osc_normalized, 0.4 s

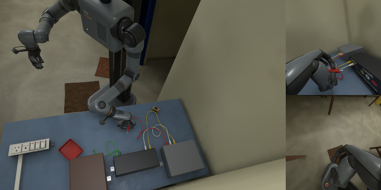R 438 -193 168, 7 56 -83, -6 -82 -56, 6, tips 17 30 108, 25 62 109, 6 44 75, -13 40 67. L 346 473 131, 7 51 -85, 77 -57 -28, 0, tips 17 -34 108, 25 -55 109, 6 -45 63, -14 -43 56. Base. Camera 659 653 1049, -50 -24 -83, -62 77 15

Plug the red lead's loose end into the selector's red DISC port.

[0.000, 0.000, 0.000, 0.000, 0.000, 0.000, 0.88, 0.000, 0.000, 0.000, 0.000, 0.000, 0.000, 0.000, 0.000, 0.000, 0.000, 0.000, 0.000, -0.179, 0.241, -0.285, 0.122, 0.120, 0.408, 1.00, 0.000, 0.000, 0.000, 0.000, 0.000, 0.000, 0.000, 0.000, 0.000, 0.000, 0.000, 0.000, 0.000, 0.000, 0.000]
